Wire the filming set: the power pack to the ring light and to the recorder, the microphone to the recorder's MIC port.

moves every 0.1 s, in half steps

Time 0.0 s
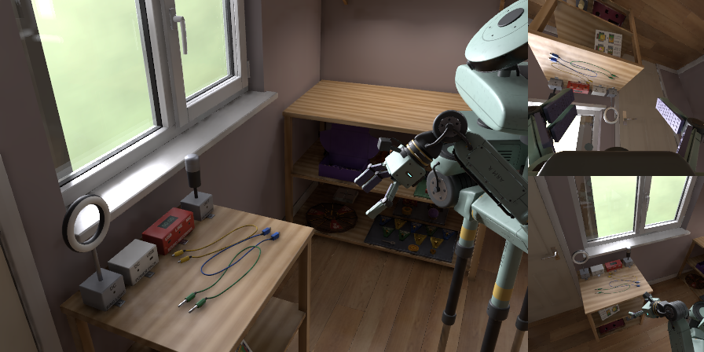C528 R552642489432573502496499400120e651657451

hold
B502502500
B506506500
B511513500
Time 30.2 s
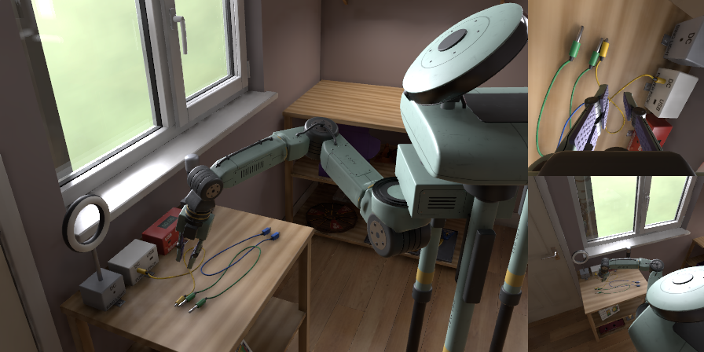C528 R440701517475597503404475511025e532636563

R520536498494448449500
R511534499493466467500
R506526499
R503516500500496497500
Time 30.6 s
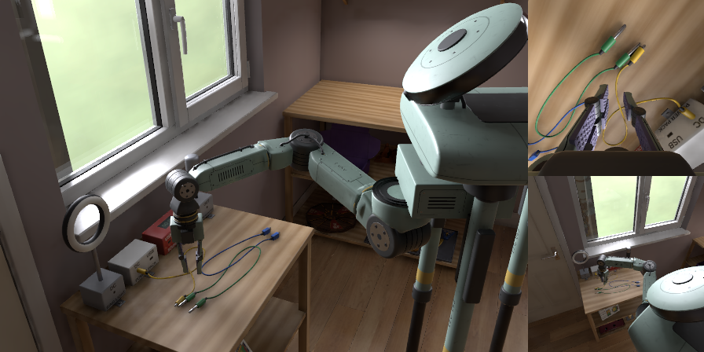C528 R443707517501600496401500485024e523643559

hold
R499502502
hold
hold
hold
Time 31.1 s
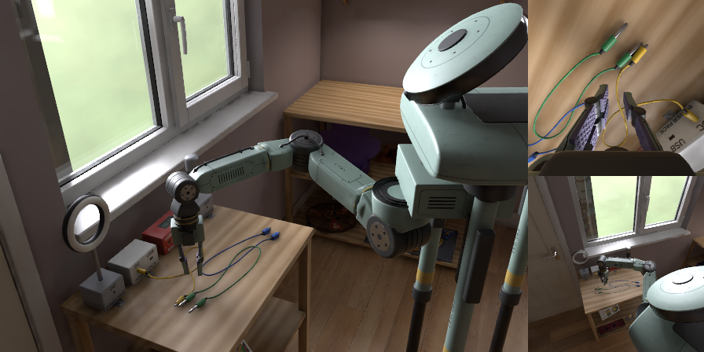C528 R443708517500600496401500485024e524643560

R498512499e498498499
R498526499
R498536499
R500540500
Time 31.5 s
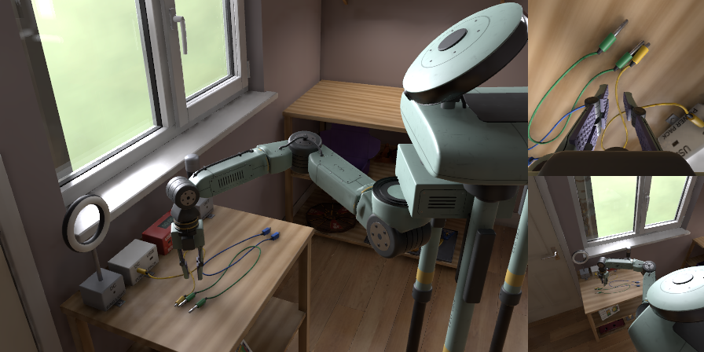C528 R443713517500600496401500485025e523645560

R500534500
R500526500
R501518498
R500510500
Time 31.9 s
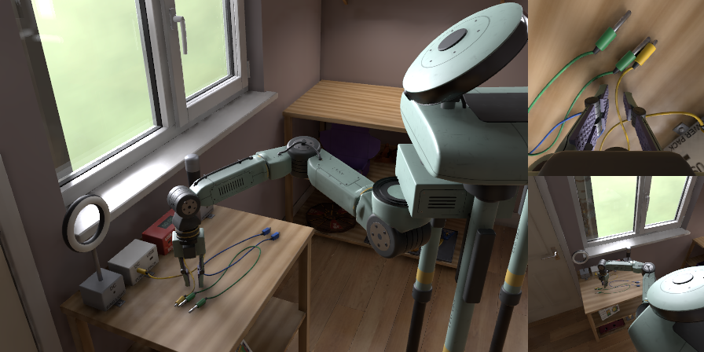C528 R443719517500600496401500485024e523648560

R500504500
hold
hold
R500500500500500500476
hold
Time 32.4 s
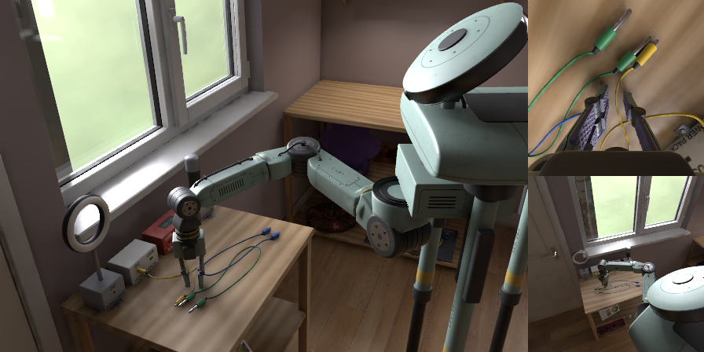C528 R443720517500600496401500485024e522648560

hold
hold
hold
hold
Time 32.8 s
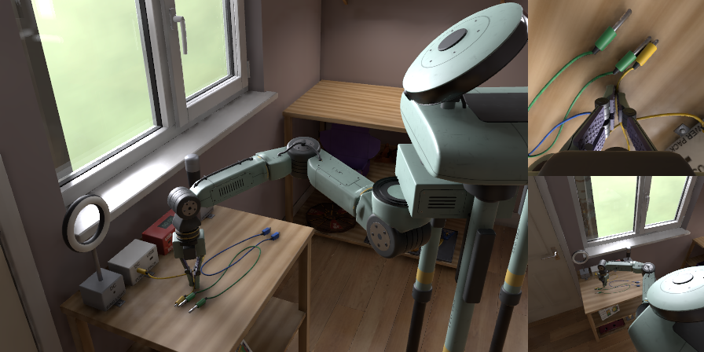C528 R443720517500600496401500485003e522649560

R500496500
R500488500e500488497
R498482509e501486498
R494480523e504490501
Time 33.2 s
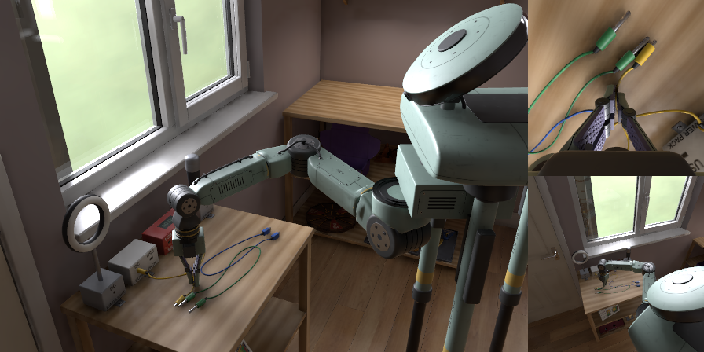C528 R442717517500600497401500485002e523647560

R488486541e509494505
R484496559
R484502563
R485504555
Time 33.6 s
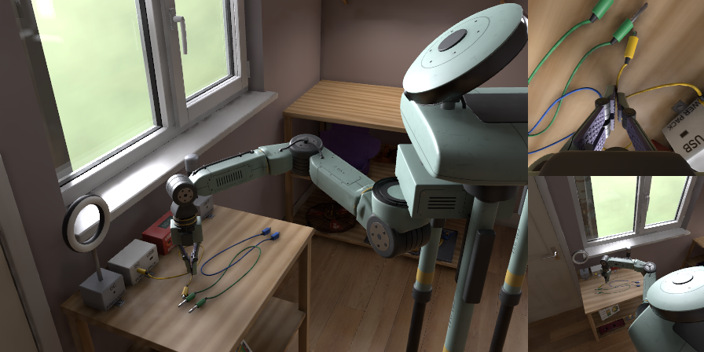C528 R440716529501600496401500485002e524647561

R489502540
R493502525
R496500512
R499500504
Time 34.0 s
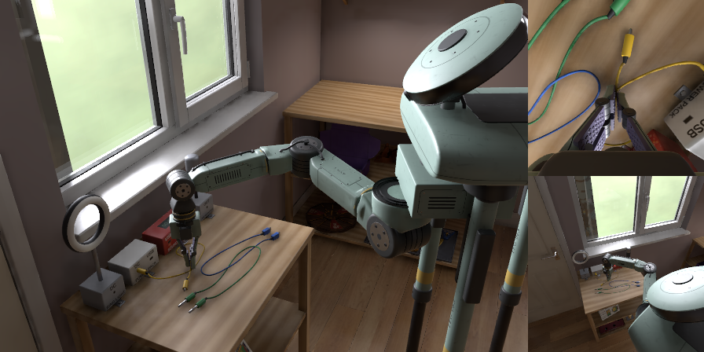C528 R438716535500600496401500485002e525649561

hold
R500500500
hold
hold
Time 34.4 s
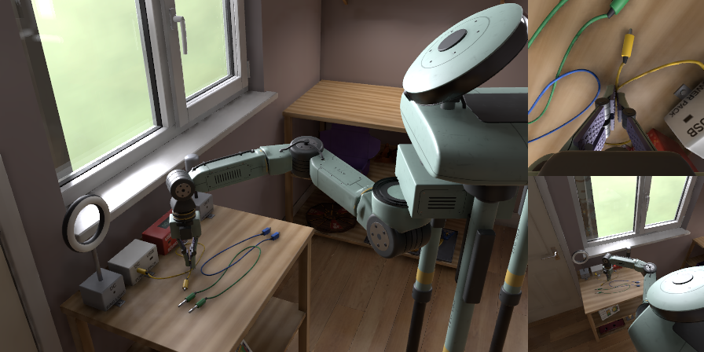C528 R438716535500600496401500485002e525649561

hold
R500500500500500500522
hold
hold
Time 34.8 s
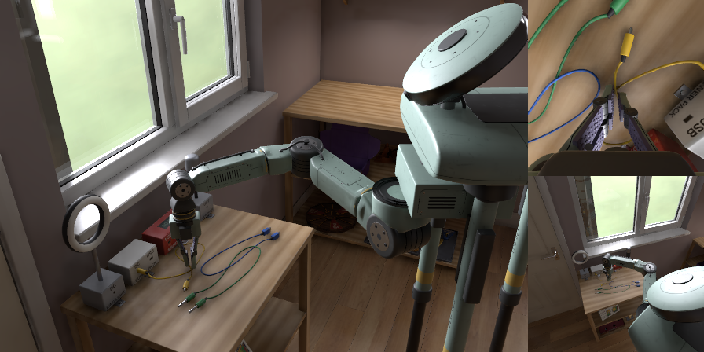C528 R438716535500600496401500485010e525649561

hold
hold
hold
R500494500
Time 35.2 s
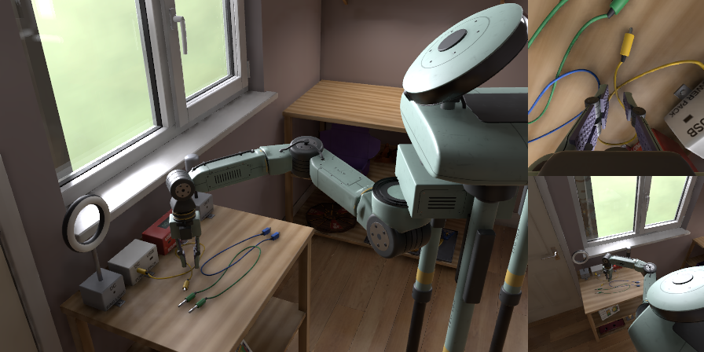C528 R438716535500600496401500485024e525649561

R500484500e500484497
R500468500
R500452497
R499436489499502504500
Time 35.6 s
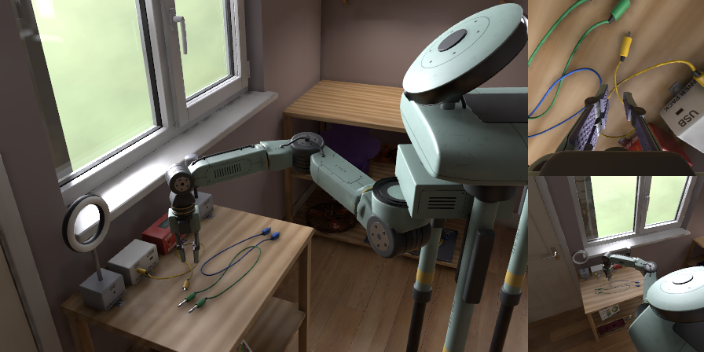C528 R438710535500600496401500485024e525645561

R499424472500504510500e516460500
R497434449495508506500e503464492
R494462424485514496500e478488483
R491498427482512491500e468512483
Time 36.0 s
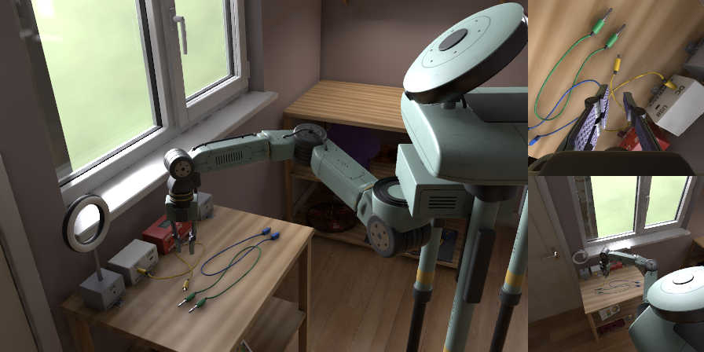C528 R437697524497600492400496491024e524639559

R495528455487506490500
R500536484
R500526497498502499500
R500514500
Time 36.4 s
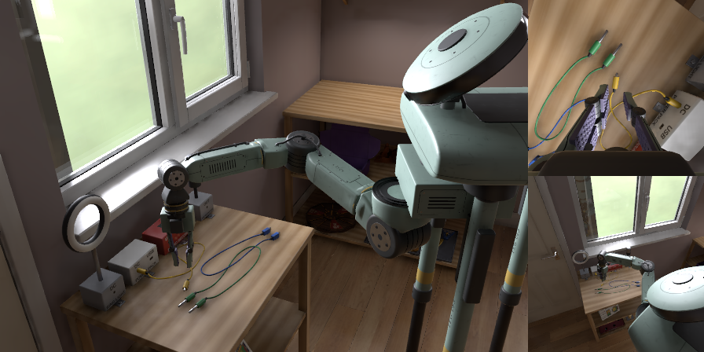C528 R436703518501599486400500494024e521643558

hold
R502502501
hold
hold
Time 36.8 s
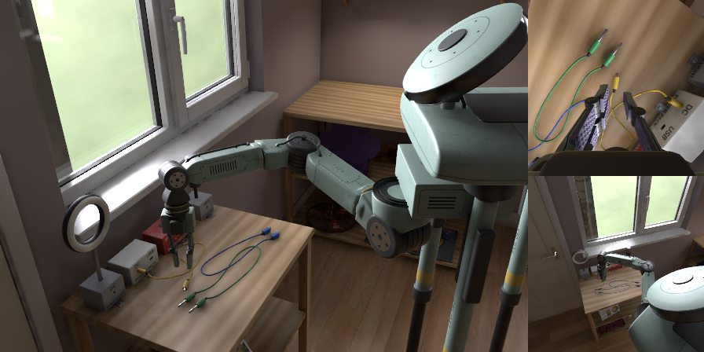C528 R437703519500599486400500495024e521644558

hold
R501514498500506500500
R504528498500514500500
R506540499500518500500e505512507
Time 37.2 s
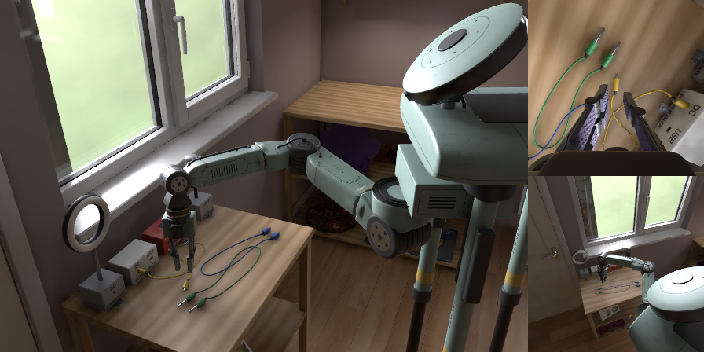C528 R437707518500599486400500501024e522645559

R506544499500520500500e505512507
R504542498500514500500e503514505
R501536498e500514503
R500530500
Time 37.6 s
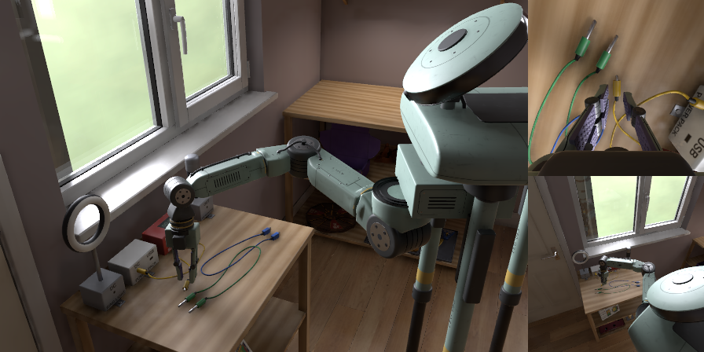C528 R438716518499599486400500509024e522648560

R500524500
R500516500
R500510500
hold
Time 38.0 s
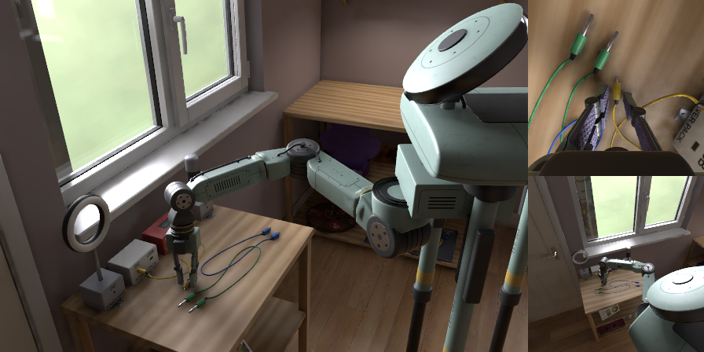C528 R438719518499599486400500509024e522650560

hold
hold
R500500500500500500476
hold
hold
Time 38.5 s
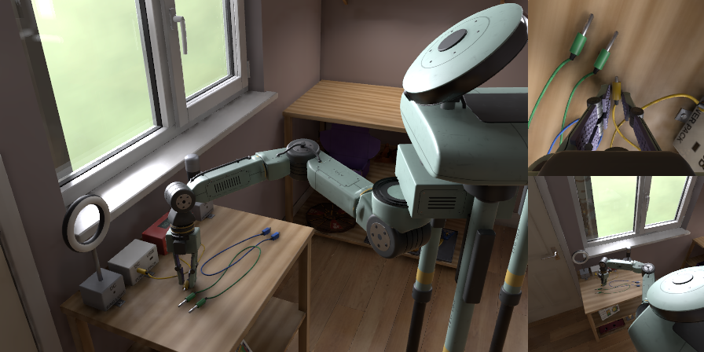C528 R438719518499599486400500509016e522650560

hold
hold
hold
hold
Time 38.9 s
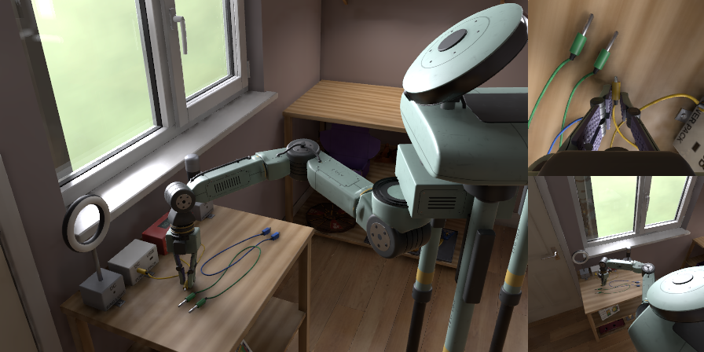C528 R438719518499599486400500509013e522650560

hold
R500494500
R500482500
R500464500500504503500
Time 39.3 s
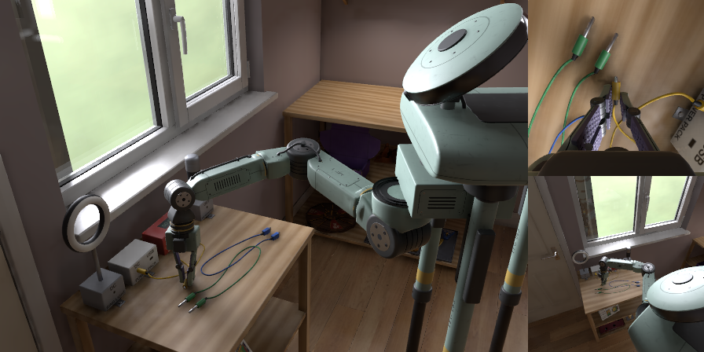C528 R438716518498599486400500510012e522649560

R500446497502508504500e510466500
R493436489506520518500e522452504
R480440480510542539500e540442511
R473446469509560553500
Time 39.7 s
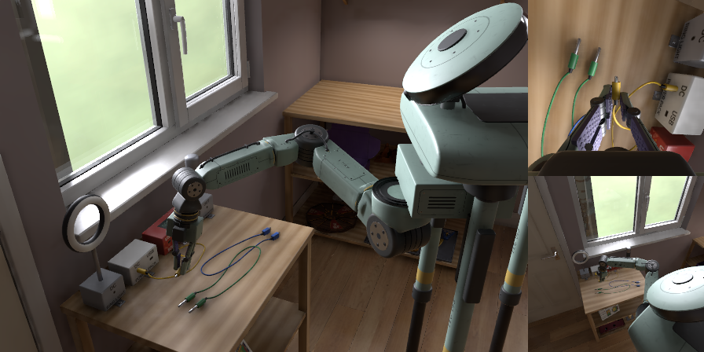C528 R435704515476597495407479532012e527640561

R472456465500568556500
R470468464487572549500
R467478461474574540500e493490492
R462488458462576526500e473506486
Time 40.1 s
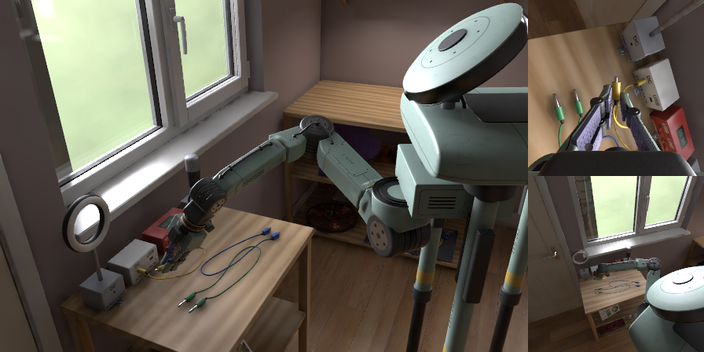C528 R428697507447584506447461576012e530633561

R461496459455574513500e456522481
R458504462453576499500e443528473
R454512464455576485500e429524457
R450520466463574473500
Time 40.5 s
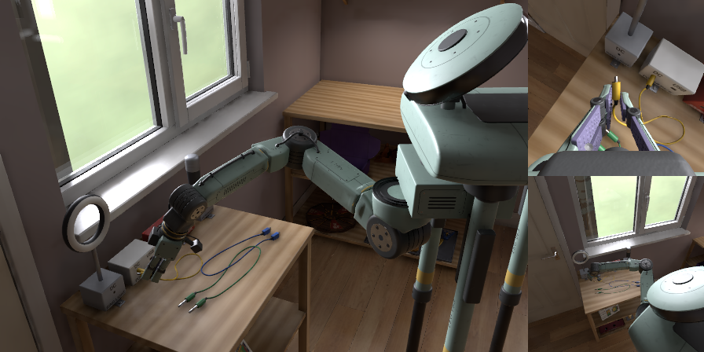C528 R418699499454589506499493600012e518638555

R449524471470568464500
R449532478480560461500
R445540485486554463500
R452542493494540472500
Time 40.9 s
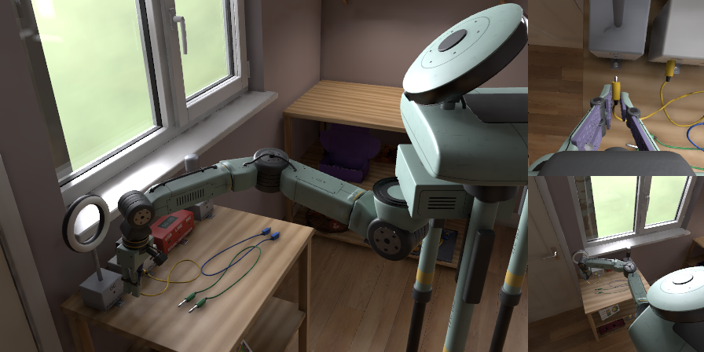C528 R407706494484599505540501592012e499645536

R466536504499520489500
R478526508500506497500
R485516509e495504491
R492508504
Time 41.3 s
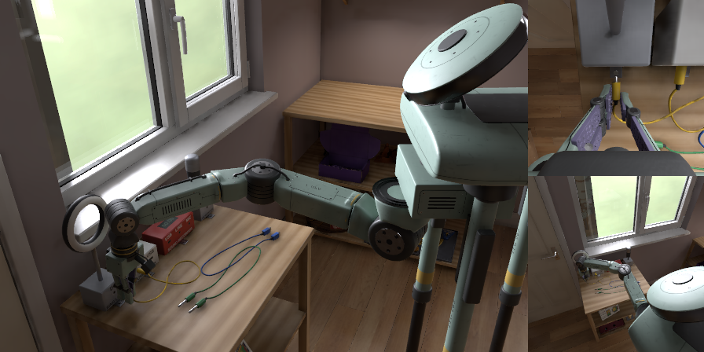C528 R403711495488599506545500589012e493649528

hold
hold
hold
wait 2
R496500502500498500500
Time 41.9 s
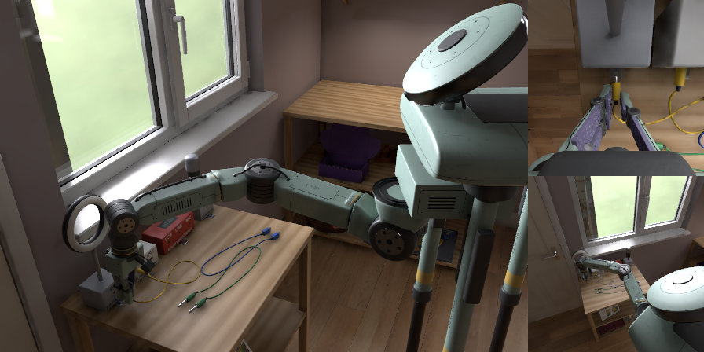C528 R403711496488599506545500589012e493649528

R491500505500496500500
R491502505
R491500505
R491500505
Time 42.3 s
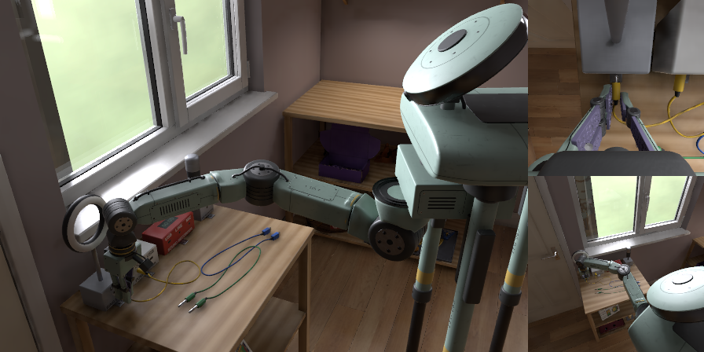C528 R401712497488599506543500590012e492650527

R492500504
R490500503
R489500504502500501500
R488500506
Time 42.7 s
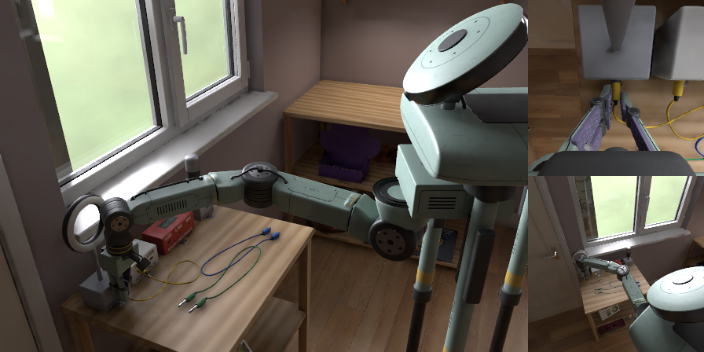C528 R399711497488599506543500590012e491650525

R487500507
R487500507
R484500508
R484500508
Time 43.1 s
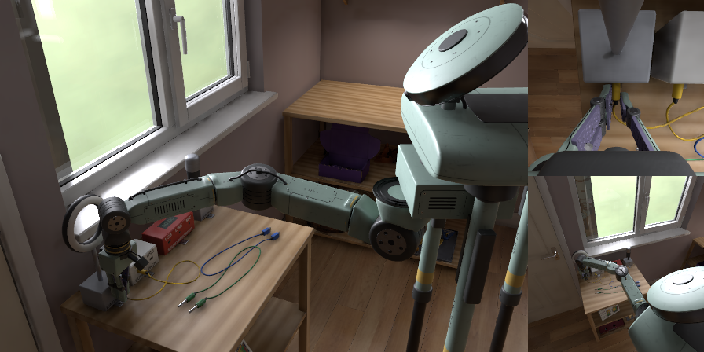C528 R398711498489599506543500590012e491651523

R488500506
hold
hold
R493500505
R498500503
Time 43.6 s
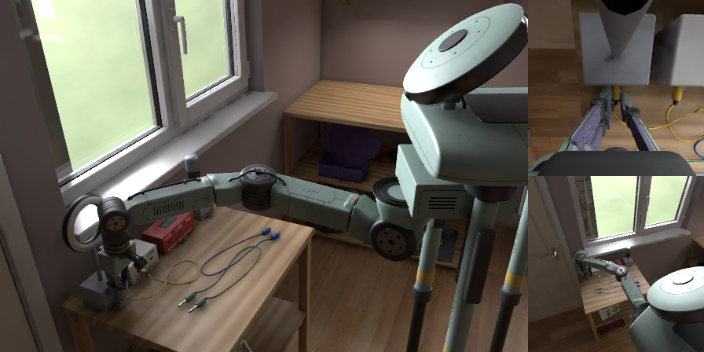C528 R398711498489599506543500590012e490651523

R499500502
R502500501
R503500500
hold
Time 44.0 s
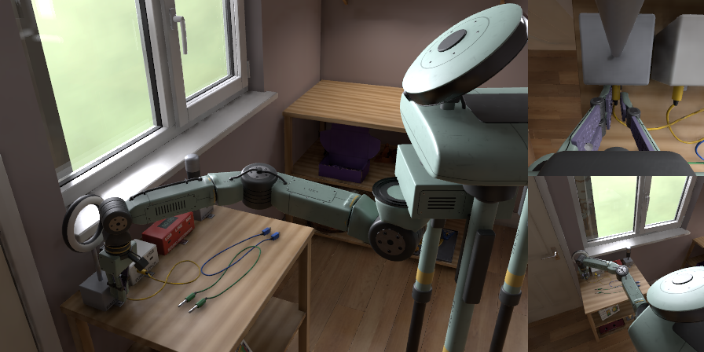C528 R398712498487599506543500590012e491651525

hold
R502500501498500499512
hold
hold
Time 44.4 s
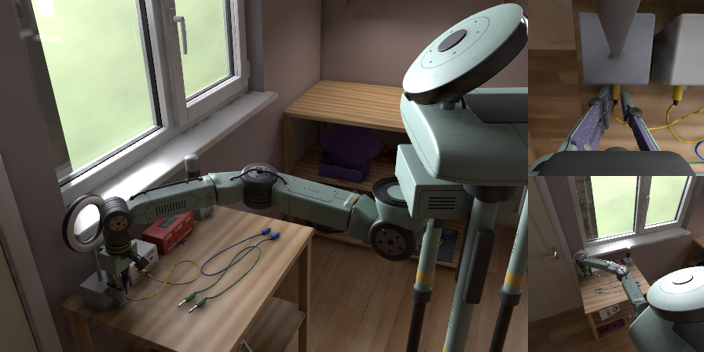C528 R398712498487599505543501590020e491651525

hold
R501494498
R505482497
R516466500500502503500
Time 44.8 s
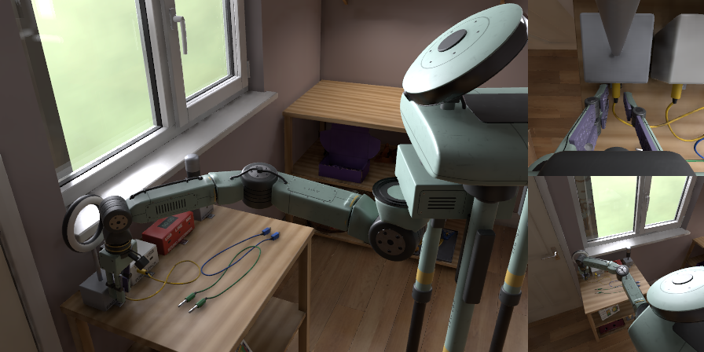C528 R399710498487599505543501590024e491650525

R528454504501508506500e527462537
R542452518500518516500e548460568
R559464538496528528500e580460603
R572476554493536535500e601470617
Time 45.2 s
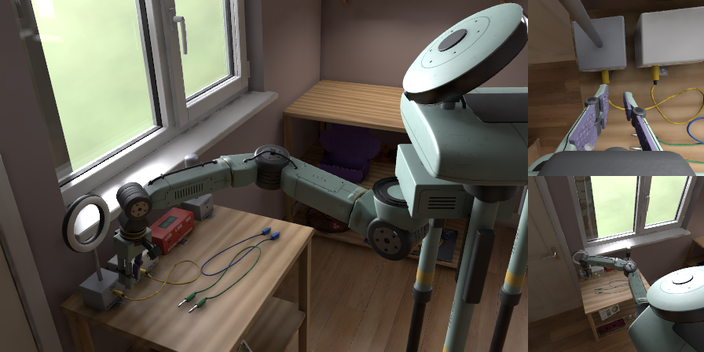C528 R407701502476597508553507584025e502642539

R579484562492542537500e611474607
R580488563489546537500e617480594
R585492567486548535500e620488581
R590492573484550530500e618498570
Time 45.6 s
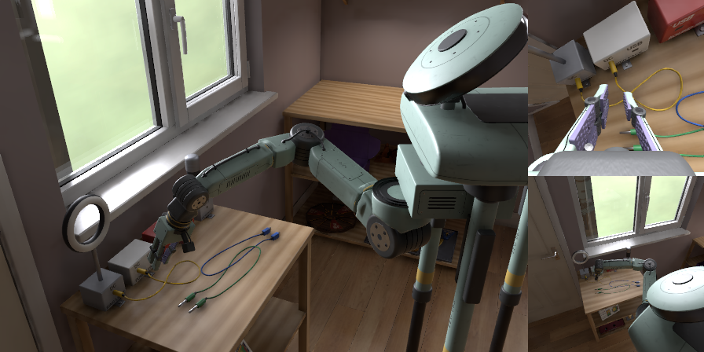C528 R425698515453587513573530561025e527637560

R592494577482552526500e617506558
R592496577481552521500e614508546
R594500581480554515500e611510536
R594500581481554508500e606508527
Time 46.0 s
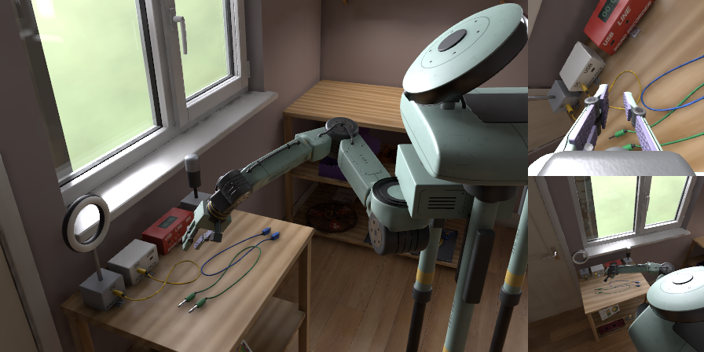C528 R445697532445581521583550525025e552639571

R591500581480554502500e596504517
R590500583481554495500
R590498583481554485500
R590498586482556471500e542476495
